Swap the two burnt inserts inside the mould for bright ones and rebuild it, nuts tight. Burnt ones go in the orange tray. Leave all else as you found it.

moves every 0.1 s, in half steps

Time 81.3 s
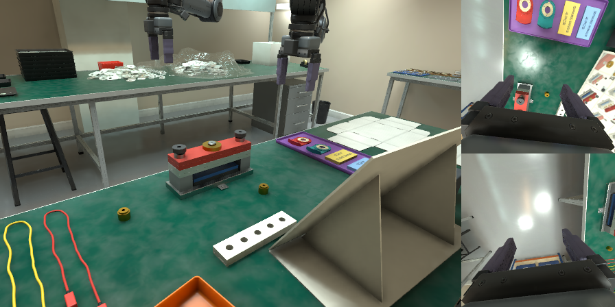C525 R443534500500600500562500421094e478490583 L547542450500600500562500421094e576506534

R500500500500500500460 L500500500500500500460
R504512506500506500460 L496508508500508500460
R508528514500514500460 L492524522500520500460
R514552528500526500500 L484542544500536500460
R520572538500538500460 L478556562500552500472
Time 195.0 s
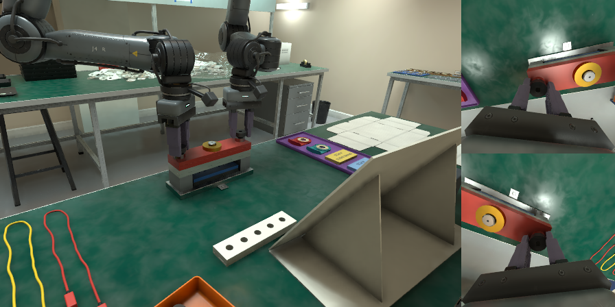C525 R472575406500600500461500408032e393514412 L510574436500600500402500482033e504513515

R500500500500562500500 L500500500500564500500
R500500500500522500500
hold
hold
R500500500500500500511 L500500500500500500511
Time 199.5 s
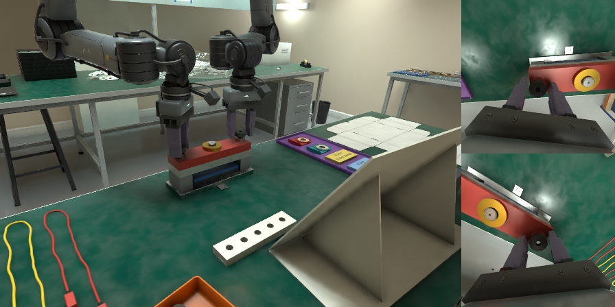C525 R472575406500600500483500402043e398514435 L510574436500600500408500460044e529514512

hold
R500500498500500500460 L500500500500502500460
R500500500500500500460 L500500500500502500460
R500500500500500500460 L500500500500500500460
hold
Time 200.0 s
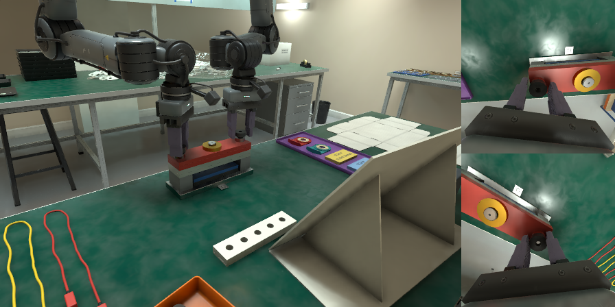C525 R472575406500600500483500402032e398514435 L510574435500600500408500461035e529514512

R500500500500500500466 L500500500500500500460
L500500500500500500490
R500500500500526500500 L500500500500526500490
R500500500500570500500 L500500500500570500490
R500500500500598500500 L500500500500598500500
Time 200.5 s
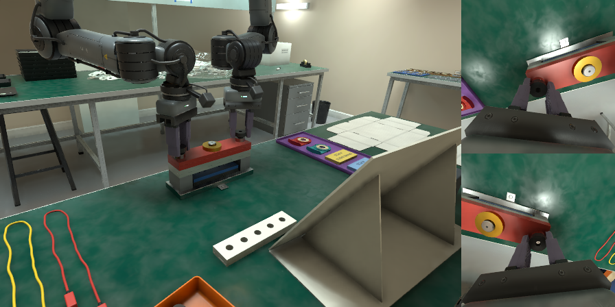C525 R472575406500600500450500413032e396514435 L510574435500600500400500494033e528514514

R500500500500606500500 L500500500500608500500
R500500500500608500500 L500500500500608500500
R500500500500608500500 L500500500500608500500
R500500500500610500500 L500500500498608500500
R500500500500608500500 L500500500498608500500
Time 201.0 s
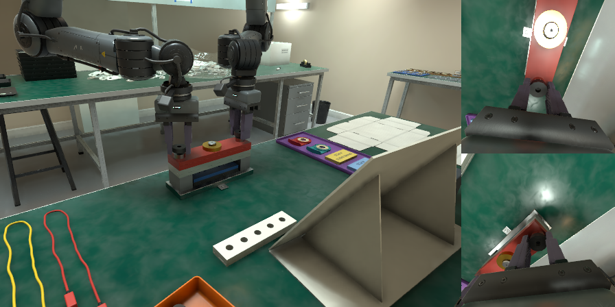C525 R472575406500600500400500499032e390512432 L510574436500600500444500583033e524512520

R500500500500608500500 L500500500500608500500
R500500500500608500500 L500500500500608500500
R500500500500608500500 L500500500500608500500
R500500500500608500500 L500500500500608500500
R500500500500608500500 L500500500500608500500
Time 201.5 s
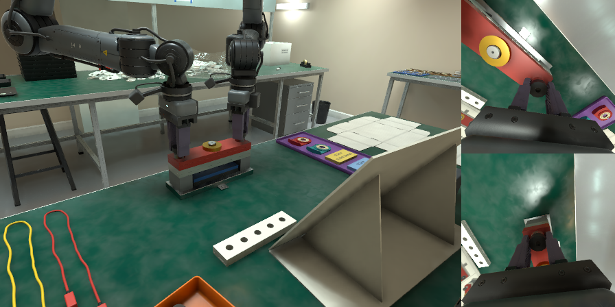C525 R472575406500600500449500586032e386511429 L510575436500600500544500590033e520511524

R500500500500608500500 L500500500500608500500
R500500500500608500500 L500500500500608500500
R500500500500608500500 L500500500500608500500
R500500500500608500500 L500500500500608500500
R500500500500608500500 L500500500500608500500
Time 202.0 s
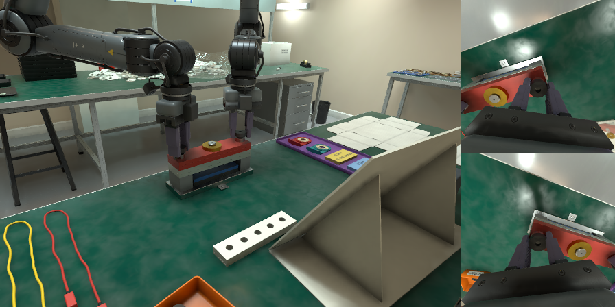C525 R472575406500600500548500588032e384511425 L510575436500600500600500507033e516511525

R500500500500608500500 L500500500500608500500
R500500500500608500500 L500500500500608500500
R500500500500608500500 L500500500500608500500
R500500500500608500500 L500500500500608500500
R500500500500608500500 L500500500500608500500
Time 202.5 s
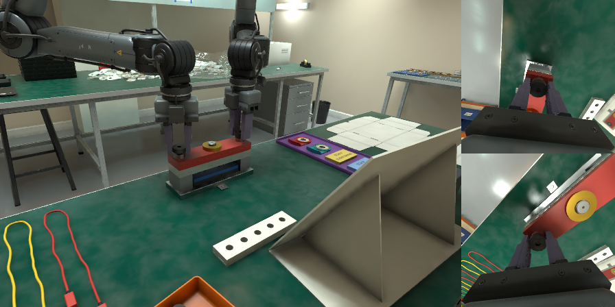C525 R472575406500600500600500503032e386512421 L510575436500600500557500418033e512512524

R500500500500608502500 L500500500500608500500
R500500500500608500500 L500500500500608500500
R500500500500608500500e524506474 L500500500500608500500
R500500500500604500500 L500500500500604500500e476506470
R500500500500598500500 L500500500500598500500
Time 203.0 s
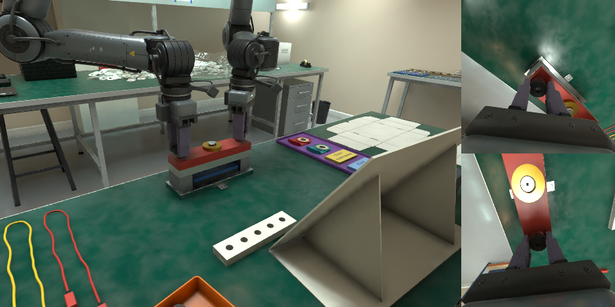C525 R472575406500600500556500417032e391513414 L510575436500600500461500408033e507513518

R500500500500590500500e512502488 L500500500500588500500
R500500500500580500500e504500496 L500500500500580500500e494502490
R500500500500570500500 L500500500500570500500
R500500500500562500500e502500500 L500500500500562500500e502500502
R500500500500548500500 L500500500500546500500
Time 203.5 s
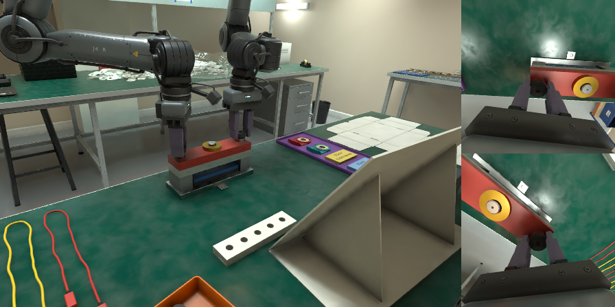C525 R472575406500600500493500400033e393514413 L510575435500600500413500451033e504513515

L500500500500524500500
R502500500500508500500 L500500500
hold
hold
R500500500500524500500e494500508 L500500500500524500500e502500502
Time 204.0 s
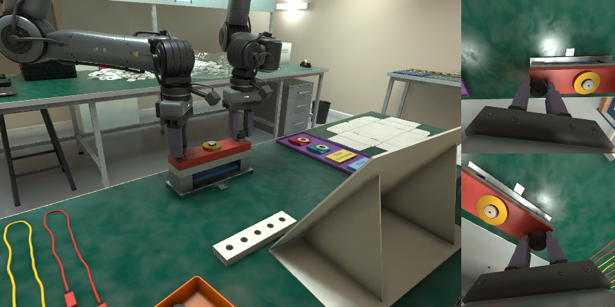C525 R472575406500600500485500401033e393514412 L510575435500600500409500458033e504513515

R500500500500546500500 L500500500500546500500
R500500500500554500500e502502500 L500500500500556500500e502502500
R502500500500550500500 L500500500500552500500
R500500500500530500500e498500500 L500500502500530500500
R498500500500512500500 L500500500500510500500
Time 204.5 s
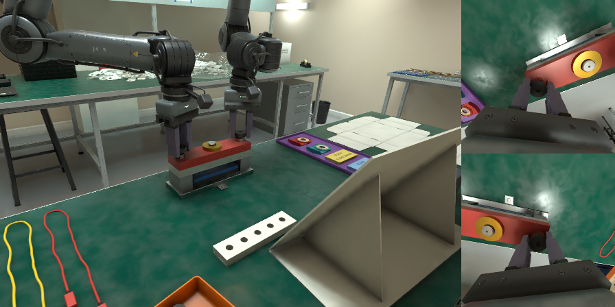C525 R473575406500600500451500413032e393514413 L510575436500600500400500495033e504514515

hold
hold
R498500500500504500520 L500500500500502500520
hold
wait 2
R500500500
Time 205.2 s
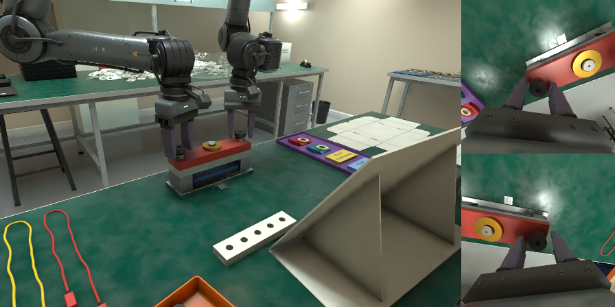C525 R472575406500600500449500414052e392514413 L510575436500600500400500495052e504514515

hold
R502492500500494500500 L500490500500494500500e490498506
R502474500500482500500 L500474500500482500500
R494458498500470500540 L500458502500470500540
R484446494500460500540 L504446508500460500540
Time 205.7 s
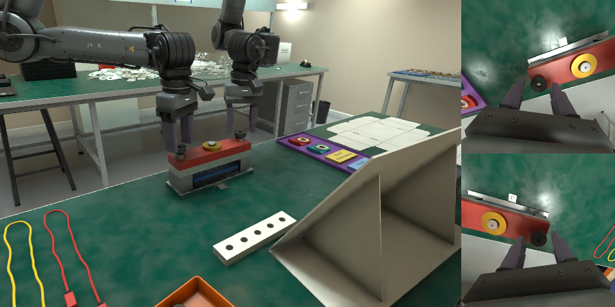C525 R472570406500600500460500408052e391512404 L510569436500600500401500483052e496512515

R470446490500452500540 L516448528500452500540
R450458486502448500538 L528458548500448500536
R444472486502452502500 L532470554500454498500
R452480486500464502500 L524480546502464498500
R470488488500478500500 L518488526500476500500
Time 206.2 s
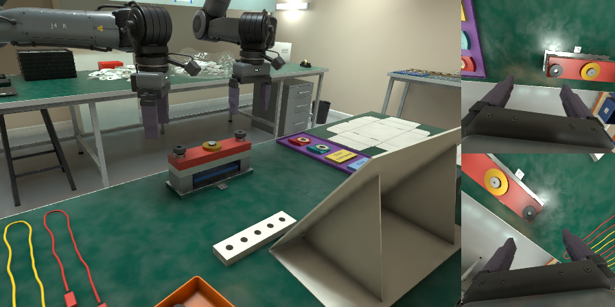C525 R461560403500600500500500400094e378505398 L516559446500600500416500446094e481505521

R486496494 L508496510500490500500
hold
L502500500
hold
hold
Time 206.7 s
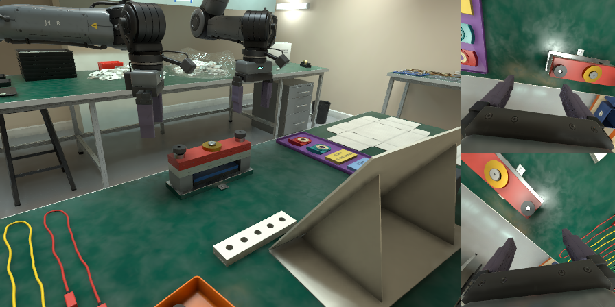C525 R459559402500600500506500400094e376504398 L518558448500600500420500440094e480504522

hold
hold
hold
hold
hold
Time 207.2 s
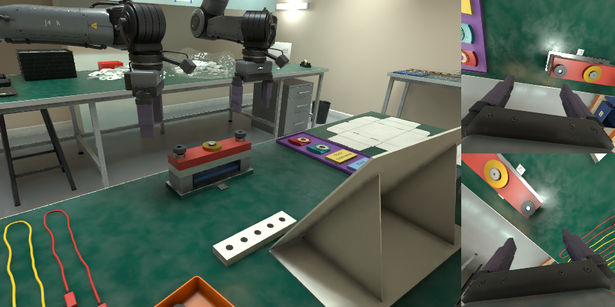C525 R459559402500600500506500400094e376504398 L518558448500600500420500440094e480504522

hold
hold
hold
hold
hold
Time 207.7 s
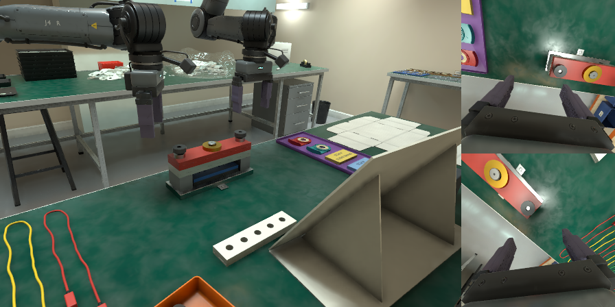C525 R459559402500600500506500400094e376504398 L518558448500600500420500440094e480504522

done
